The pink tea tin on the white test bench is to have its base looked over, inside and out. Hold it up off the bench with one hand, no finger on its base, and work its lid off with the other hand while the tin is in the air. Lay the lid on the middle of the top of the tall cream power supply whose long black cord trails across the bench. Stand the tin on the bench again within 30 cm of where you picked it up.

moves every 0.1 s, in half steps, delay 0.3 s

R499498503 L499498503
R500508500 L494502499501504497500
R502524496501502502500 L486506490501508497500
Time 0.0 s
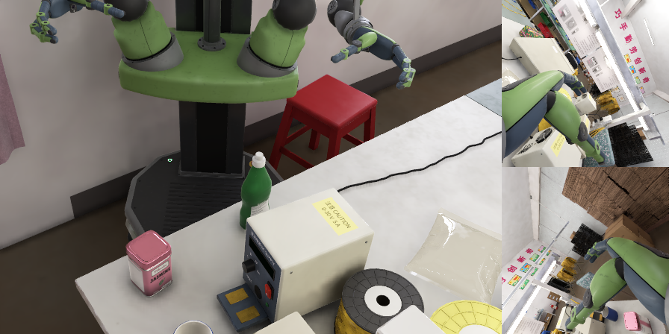C541 R428627503564501423423502436118t515472641i523610644m506610644e386584641 L564646505463502407407491537118t515527641i523390644m506390644e573584636

R502554489503504505500 L471514478502518492500
R504586481506506508500 L456522462502528489500
R505612475508506512500 L442528452503536483500
R507628471509508513500 L432532444504542481500
R506636470509508513500 L427534440504546481500
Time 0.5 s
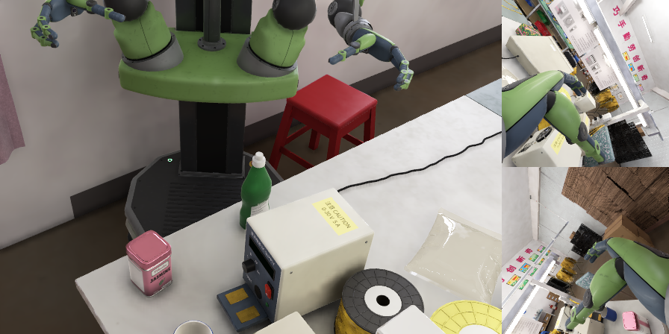C541 R428631502563502423423502437118t515472641i523610644m506610644e386583638 L562647503460503409409492540118t515527641i523390644m506390644e573584634

R506638470510510512500 L424534440503548479500
R506640470510510512500 L424534440505548478500
R507640471509510513500 L423534438505546478500
R507640471509508513500 L423532438506546479500
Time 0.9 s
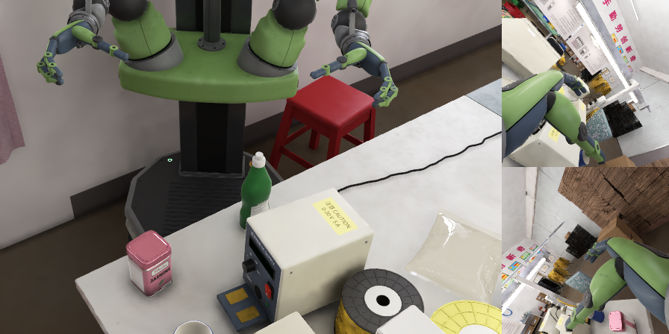C541 R429650498560510420420499440118t515472641i523610644m506610644e387584621 L551652495441510420419500559118t515527641i523390644m506390644e574585623

R508640468509508513500 L421532439504546481500
R510640467509508513500 L421532439504546481500
R510638467509510513500 L420534438503546479500
R514638467509508513500 L420534438503546479500
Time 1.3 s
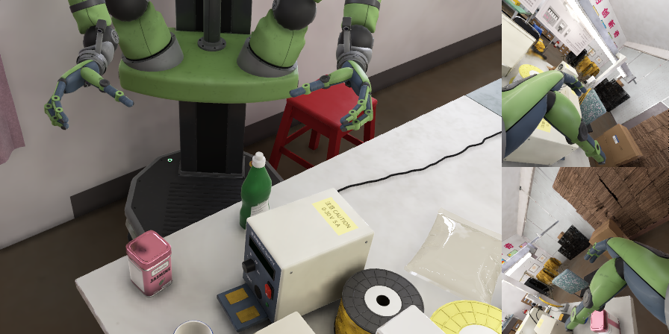C541 R430676492554519418417496444118t515472641i523610644m506610644e391593591 L536659484423521440440507580118t515527641i523390644m506390644e574589605

R515638464509508511500 L419532436505548478500
R518638462509508511500 L418532437505548478500
R521636460508508512500 L418532437505546478500
R527630458507508510500 L419534439503544479500
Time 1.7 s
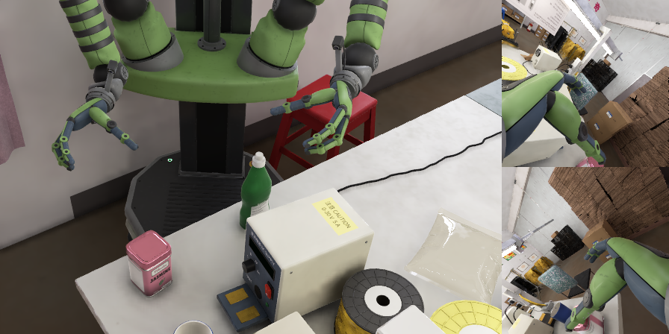C541 R431699486548527417415492448118t515472641i523610644m506610644e397606569 L523665475413531463464510593118t515527641i523390644m506390644e574595591

R533624456506506508500 L421532439504544481500
R535602458 L431528450503538483500
R532576465 L446522462503530486500
R523546477 L464514478501518490500
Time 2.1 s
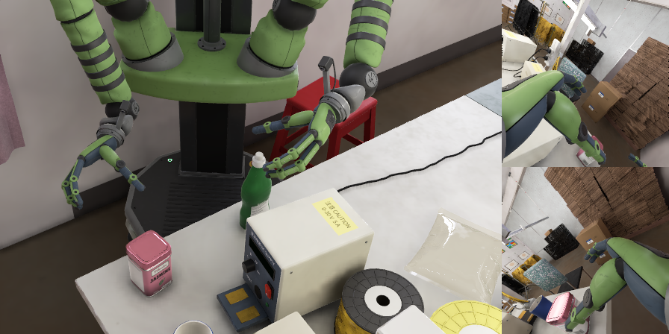C541 R434719480544533416414490451118t515472641i523610644m506610644e402619556 L512671467410541484487511599118t515527641i523390644m506390644e573601579

hold
hold
R502500499
L498498501500500500500
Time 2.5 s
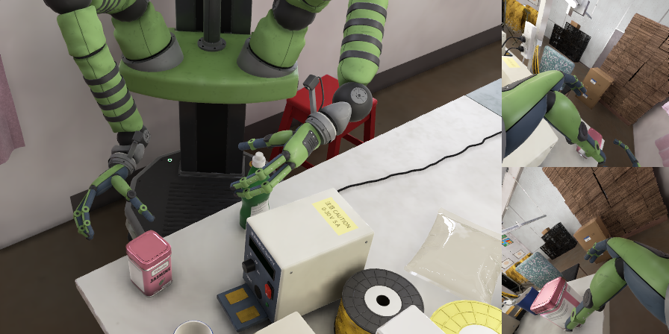C541 R439734473542535416413489452118t515472641i523610644m506610644e408632547 L502675460413549502507509599118t515527641i523390644m506390644e567609568

hold
hold
R499498503
hold
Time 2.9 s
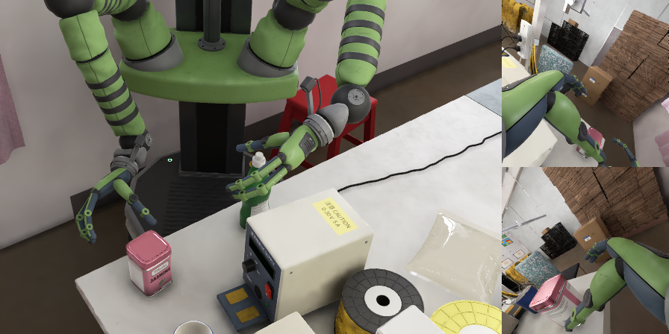C541 R440735473542535416413489452118t515472641i523610644m506610644e409634546 L501676460413550502508509599118t515527641i523390644m506390644e566609567

R498496504 L501496504
L501494504
R498496504
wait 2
R503498501t500501500
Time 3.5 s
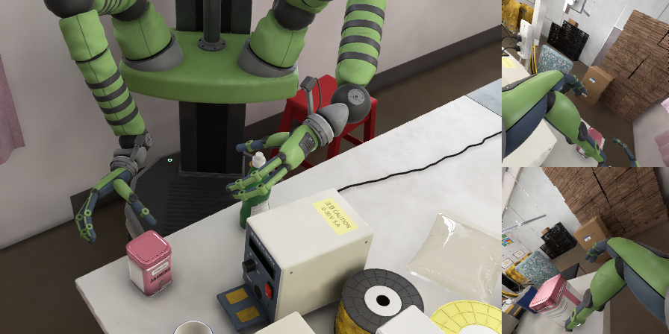C541 R440735473542535416413489452118t515472641i523610644m506610644e409633546 L501676460413550502508509599118t515527641i523390644m506390644e566609567

R508502494t500504502i500495500m500495500e514506496
R519508485t500505502
R533520471501502502500t500509502i500495500m500495500
R549528458t500506501i500495500m500495500
R562536445t500504500i500495500m500495500
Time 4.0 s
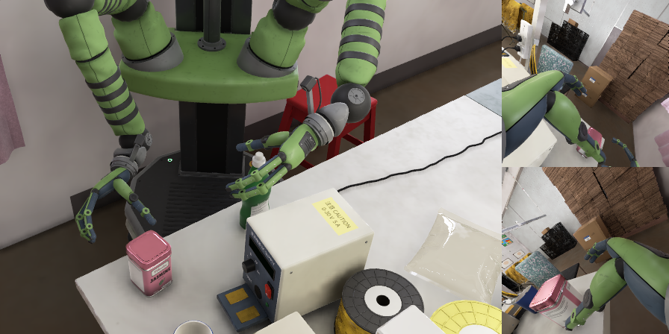C541 R440735472542535416413489452118t515474642i523608644m506608644e410634546 L501675460413550502508509599118t515527641i523390644m506390644e566609567

R570538435t500503499i500495500m500495500
R565536438t500504500i500495500m500495500
R556530446t500503502i500495500m500495500
R541522461t500505500i500495500m500495500
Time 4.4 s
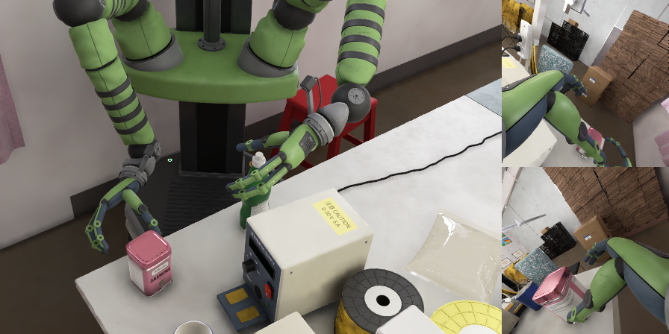C541 R448740465541536416413488453104t515482643i523601644m506602644e417641542 L501675460413550502508509599118t515527641i523390644m506390644e566609567

R530514473t500503499i500495500m500495500
R516508485t499501500i500495500m500495500
Rt499502499i500495500m500495500
Ri500495500m500495500
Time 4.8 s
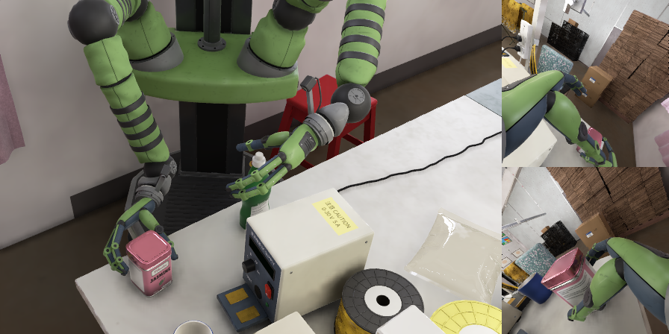C541 R457745457541536416413488453093t516488644i523595644m506596644e422647540 L501675460413550502508509599118t515527641i523390644m506390644e566609567

Ri500495500m500495500
Rt501505499i500495500m500495500
Rt501501501i500499500m500499500
Rt500510504i500493500m500496500
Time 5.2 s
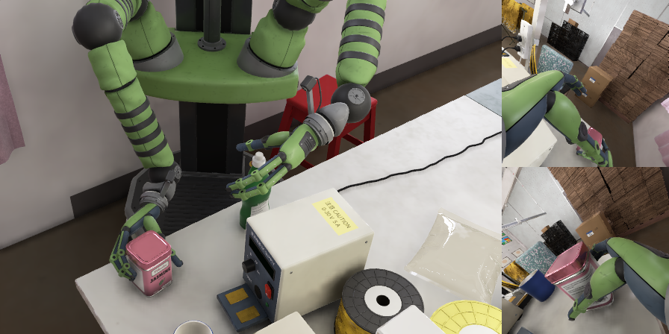C541 R458746455540536416413488453086t515488643i523589644m506590644e423648540 L501675460413550502508509599118t515527641i523390644m506390644e566609567

Rt500521506i499486499m500493499
Rt500528506i499481498m500490498
Rm500490498
Ri498480498m500489498
R499496503i498480497
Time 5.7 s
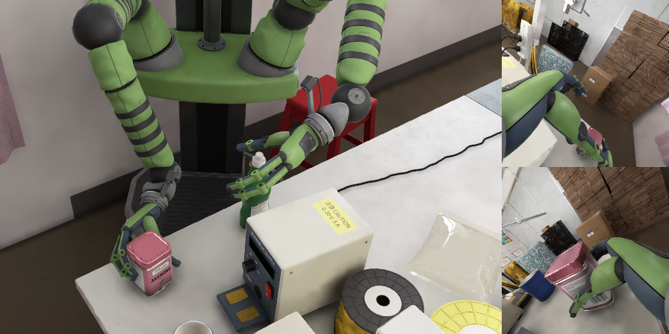C541 R458746455541536416413488453081t515492645i523588644m506588644e423648540 L501675460413550502508509599118t515527641i523390644m506390644e566609567

R501484502t501521503 L495504503
R501464502 L492508506
R504430502 L487518509
R508402504500496500500 L481526510
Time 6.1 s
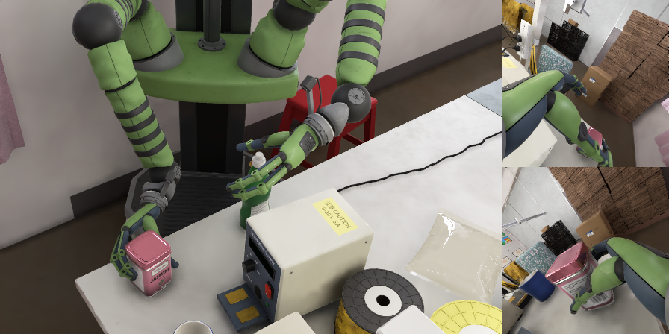C541 R458746455541536416413488453078t514495646i523588644m506588644e423648540 L501675460413550502508509599118t515527641i523390644m506390644e566609567

R528386513500486500500 L474538515
R549386523500476500500 L468546517
R573408534500464500500 L463550517
R589434540500458500500 L463550517
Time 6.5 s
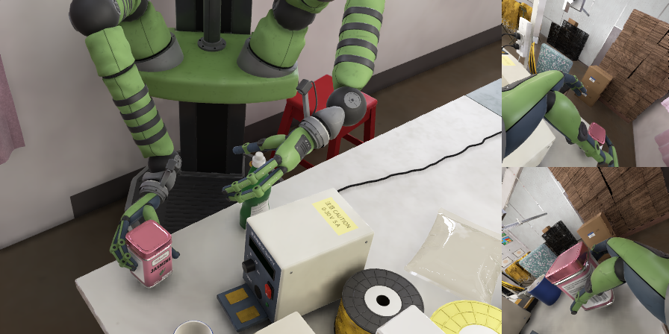C541 R459735455541536416413488452078t514495646i523588644m506588644e422641542 L499679461413549503508509599118t515527641i523390644m506390644e566609567

R597456541500454500500 L468546514
R596466540500454500500 L473542513
R578474535500462500500 L479530512
R556480527500472500500t502520503 L485520510
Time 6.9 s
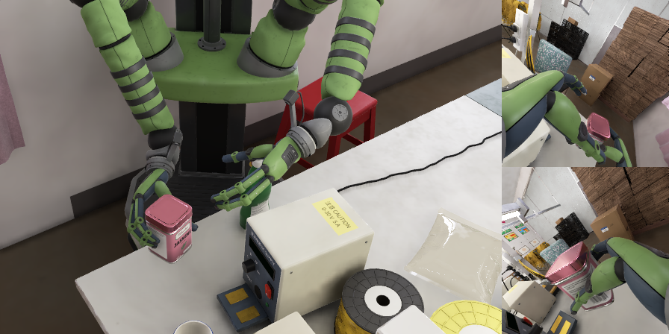C541 R471721461556536426424489436078t514495646i523588644m506588644e419628549 L494687463413550502508509599118t515527641i523390644m506390644e566612564

R533488517499482498500 L490512507
R516492509
hold
hold
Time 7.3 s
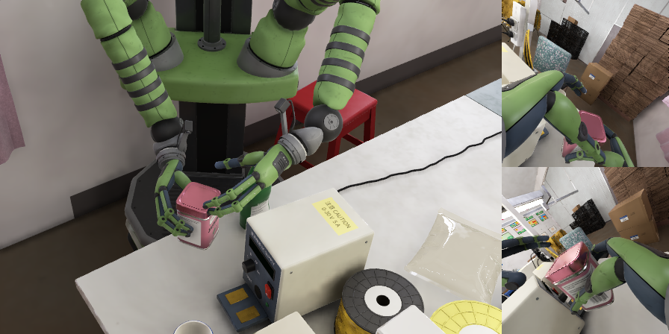C541 R485717467570537439438489422078t514494646i523587644m506588644e419624551 L490692465413550503508509599118t515527641i523390644m506390644e566614562

hold
L492508506t500498501i500503500m500503500
L482522509t500496502i500505500m500505500
L472542516501498502500i500505500m500505500
L464552519t500495501i500505500m500505500
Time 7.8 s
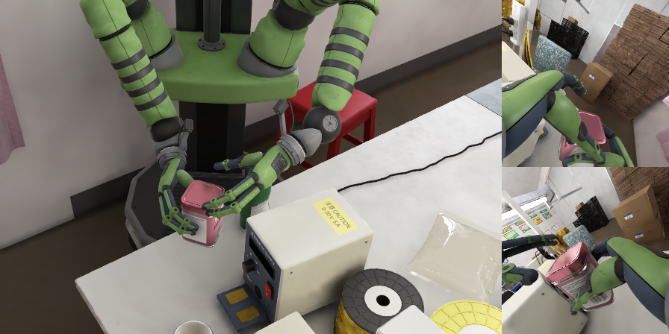C541 R486717467572536441440489421079t514494645i523587644m506588644e419624551 L490693465413550503508509599118t515527641i523390644m506390644e565614562

L467550519t500495501i500505500m500505500
L474540515499498503500t500494501i500505500m500505500
L485524510t500493502i500505500m500505500
Lt500491502i500505500m500505500
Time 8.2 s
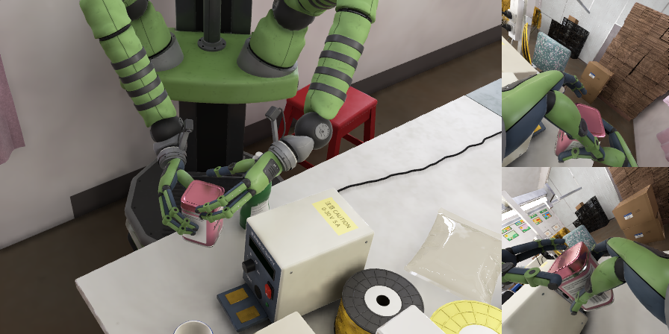C541 R486717467572536441440489421079t514494645i523587644m506588644e418624551 L485700467413549502507509599110t515522642i523397644m506397644e565618559

Rt503520503 Lt500490500i500505500m500505500
Li500505500m500505500
Lt500499497i500505500m500505500
Li500505500m500505500
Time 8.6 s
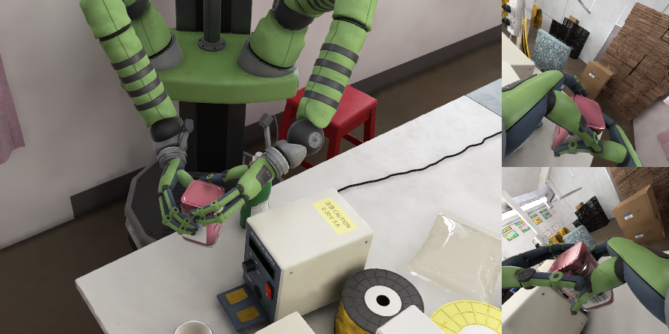C541 R486717467572536441440489421079t514494645i523587644m506588644e419624551 L483703468412548501506509599095t516512646i523403644m506402644e565619558

Li500505500m500505500
Lt500498499i500501500m501500500
Rt500520504i499481498m500490499 Lt500488506i500507500m500504500
Lt500477508i499515499m500508499
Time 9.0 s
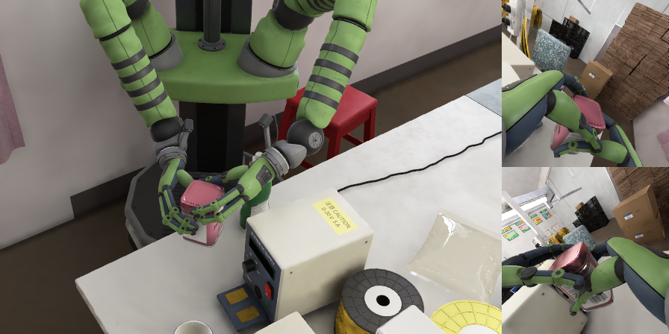C541 R486717467572536440440489421080t515493645i523587644m506588644e419624551 L483703468412548501507509599092t515514643i523408644m506407644e565619558

Lt500470507i499521498m500512498
Lm500512498
R499498503498500501500 Lt500478502i499521498m500512498
hold
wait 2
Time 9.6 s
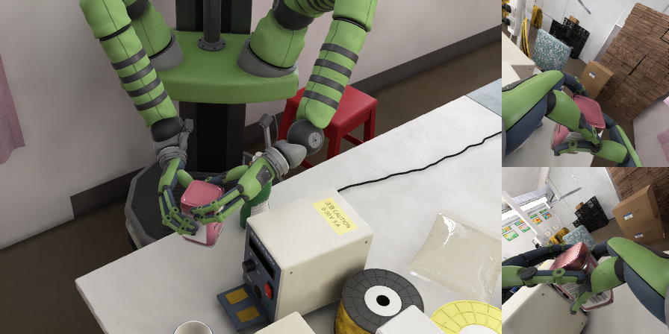C541 R486717467572536440440489421078t515494646i523588644m506588644e419624551 L483703468412548501506509599081t515504648i523409644m506408644e565619558

L498488501t502474504i498520498m500511498
L498480501
L498472501
R499496503500500500500 L499468503
Rt500518502 L499458503
L501442502
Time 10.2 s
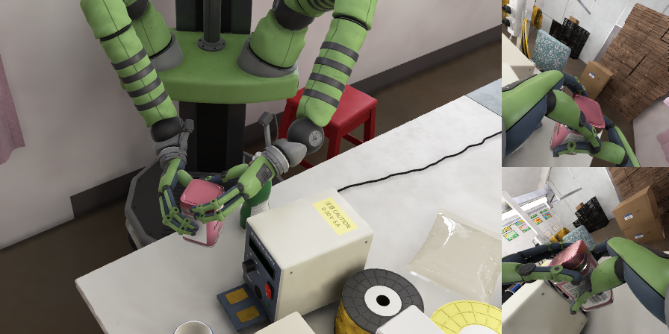C541 R486717467572536440440488421078t515495646i523588644m506588645e419624551 L483701468412548501506509599087t514509645i523408644m506407644e565618558

L510420501500498500500
L527404497
L561420491499492503500
L595452485500490507500
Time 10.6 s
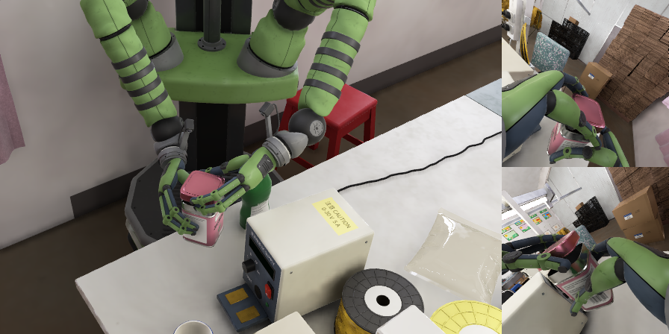C541 R486717467572536440440489421081t514492644i523587644m506588645e419624551 L484693468412548501506509599087t515509645i523408644m506407644e565614562

L622490482501486509500
L634510478501486509500
L636520477501484509500
L636522477499484510500
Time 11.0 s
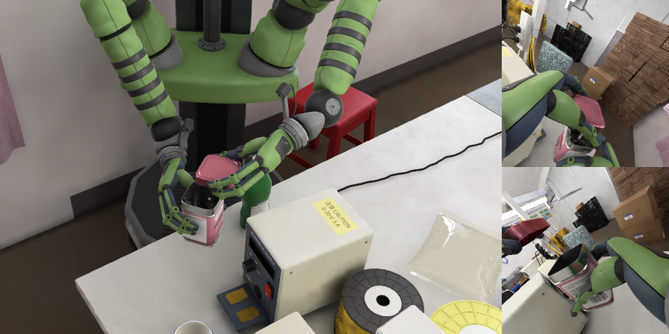C541 R486717467572536440440488421081t514492644i523587644m506588645e419624551 L493683466411546498502509600087t515509645i523408644m506407644e567609567

Rt502519504m500490498 L634528478499484510500
L633534479499486510500
L619548481501486509500
L599560483500488507500
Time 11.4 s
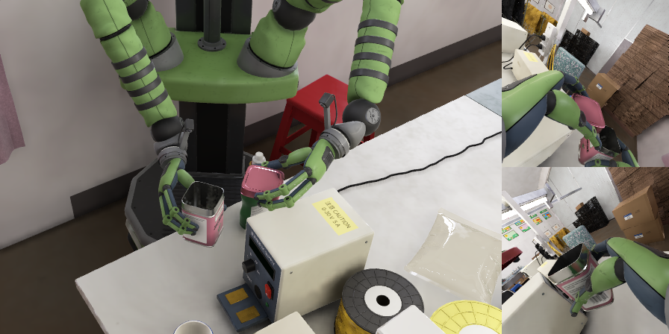C541 R486717467572536440440488421081t514492644i523587644m506588645e419624551 L518687461409541489492509599087t515509645i523408644m506407644e577613568

L565562490
L536554496
L512534499
R497498502
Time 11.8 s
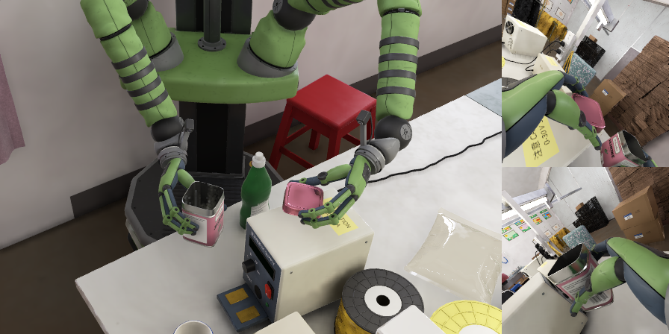C541 R486717467572536440440488421081t514492644i523587644m506588644e419624551 L535696457409537483485508599087t515509645i523408644m506407644e583620566

hold
hold
hold
Lt503474505
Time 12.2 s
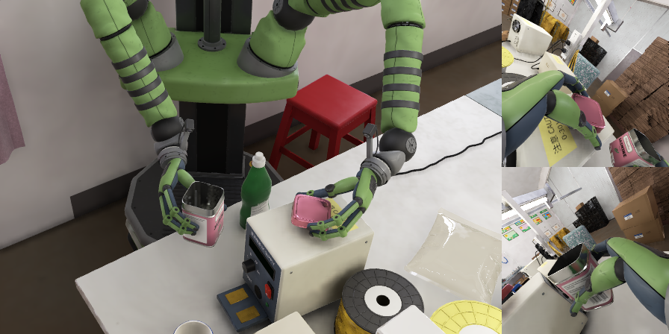C541 R486717467572536440440488421081t514492644i523587644m506588644e419624551 L537700457409537482484508598087t515509645i523408644m506407644e584623564

L498498504
L498500504
L498502504
L498506501
L498508501t500477503m500513498
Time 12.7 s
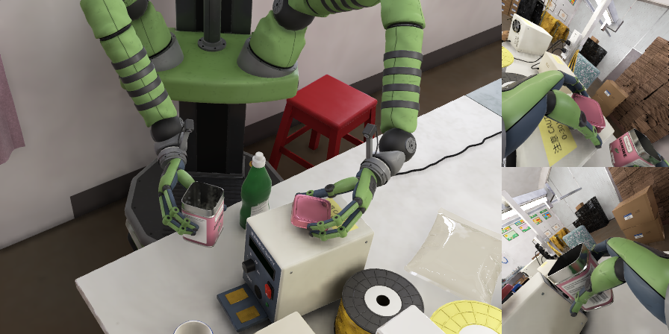C541 R486717467572536440440488421081t514492644i523587644m506588644e419624551 L537700457409537482484508598085t516507646i523408644m506407644e584623564

L498508501
L499508503
L499508503
L499508503
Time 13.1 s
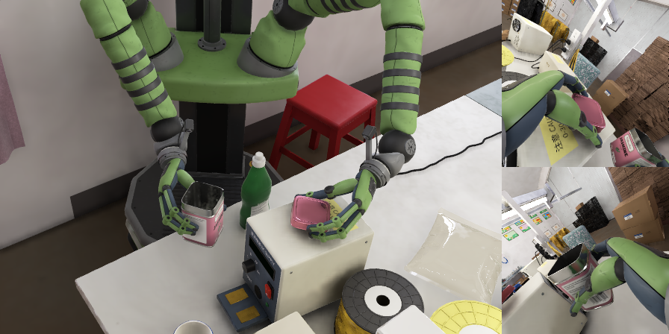C541 R486717467572536440440488421081t514492644i523587644m506588644e419624551 L537702457409537483484508598085t516508646i523408644m506407644e584624564

L497508502
L497508502
L497508502
L498498501
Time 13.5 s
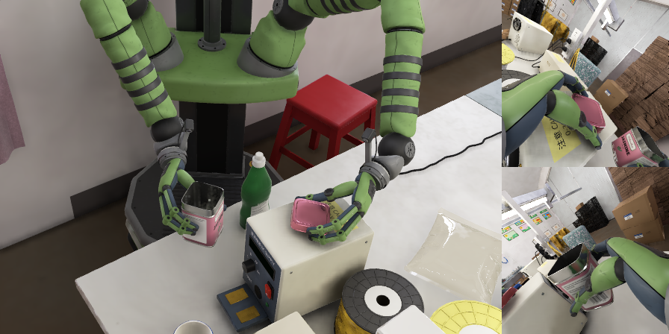C541 R486717467572536440440488421081t514492644i523587644m506588644e419624551 L537704457409537482484508598086t515509645i523408644m506407644e584625563

hold
hold
hold
hold
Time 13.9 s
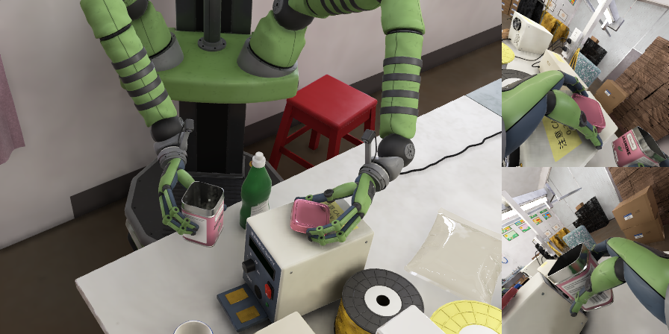C541 R486717467572536440440488421081t514492644i523587644m506588644e419624551 L537704457409537482484508598086t516509645i523408644m506407644e584625563

Lt499475504m500512499
Lt499479504i499518499m500510499
R489500498500504500500 L498498504t500491502i500507500m500504500
R477504494500510500500 Lt500501501i500499500m500500499
R454510485500520500500 Lt501496501m500499500
R434516476500530500500 Lt500501499i500499500m500499500
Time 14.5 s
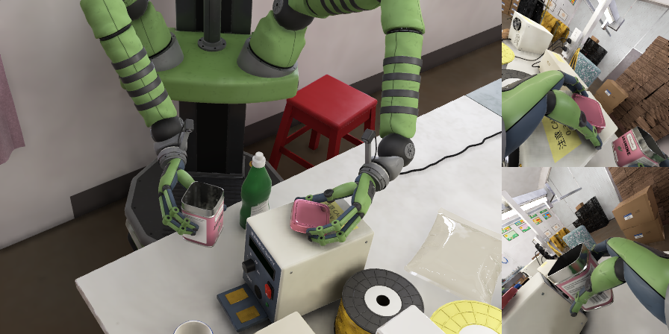C541 R486717467572536440440488421081t514492644i523587644m506588644e419624551 L537704457409537483484508598086t516509645i523408644m506407644e584625563

R415520470500540500500 Lt500497499i500498500m500498500
R405526465500546500500 Lt500504499i500496500m500495500
R404542463500546500500 Lt499515497i500488500m500489500
R410562466500542500500 L498496501t499519496i500487500m500488500
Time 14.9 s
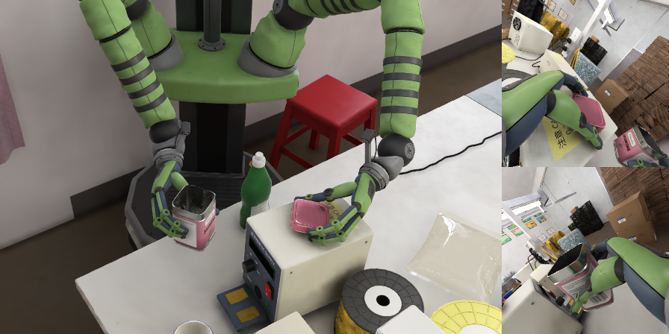C541 R480719465566536434433489426081t514492644i523587644m506588644e419625550 L537704457409537483484508598089t517509646i523405644m506405644e584625563

R430588474500532500500 L501484502t498516495i500493500m500494500
R454604485498522501500 L504468499t499509496
R477598494 L514438500t499499500i500502500m500502500
R491580501 L525412498t500496502
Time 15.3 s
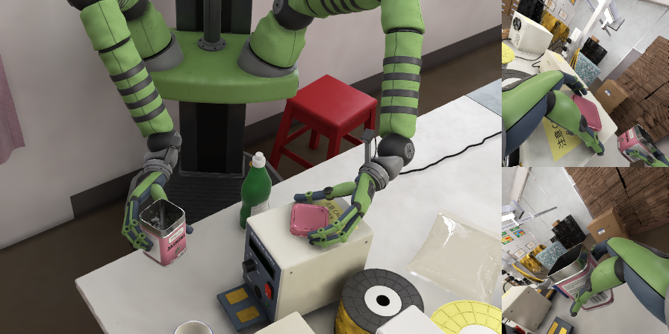C541 R463727457546536419416489447081t514492644i523587644m506588644e420634545 L537704457409537482484508598117t516524642i523392644m506393644e584625563

R497554502 L538396496
R498538504 L549392494
R498522501 L549408494
L543430496
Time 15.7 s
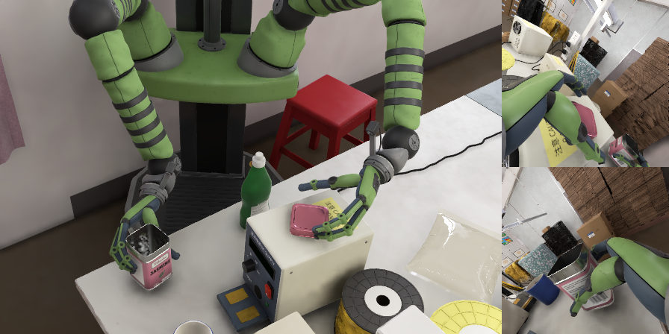C541 R458742455540536416413488453081t514492644i523587644m506588644e422646540 L540694457409537482484508598117t515526641i523394644m506394644e584619567

L525456498t500499500
L513476501
hold
hold
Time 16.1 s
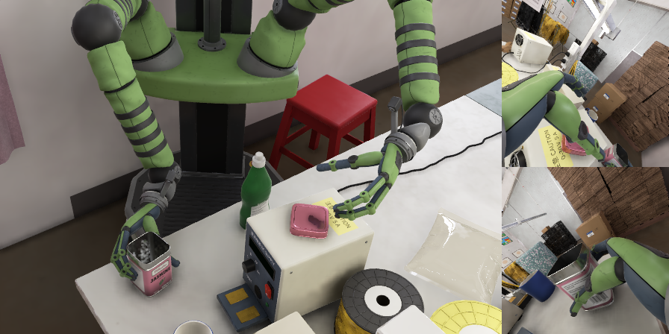C541 R458746455540536416413488453081t514492644i523587644m506588644e422649540 L547681456409537482484508598116t515525642i523394644m506394644e583615571

hold
R498498501
hold
hold
